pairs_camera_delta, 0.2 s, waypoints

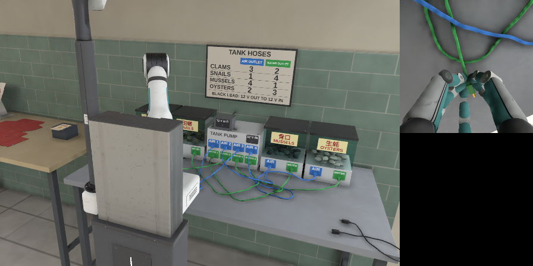R -233 151 1661, -2 94 34, -49 29 -82, 12, tips 0 -12 145, 13 -1 145, 12 12 146, -12 7 145, -7 -4 142. Base. Camera 751, 2 -94 -34

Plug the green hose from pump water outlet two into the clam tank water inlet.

position x=-5 y=-12 z=+11 rotation rx=-0.6 ry=+20.2 rz=+7.2 grip=-12 thumb thumb_x=+0 thumb_y=+10 thumb_z=-6 index index_x=-17 index_y=+3 index_z=-10 middle middle_x=-14 middle_y=-14 middle_z=-11 ring ring_x=+14 ring_y=-9 ring_z=-9 little little_x=+10 little_y=+5 little_z=-6
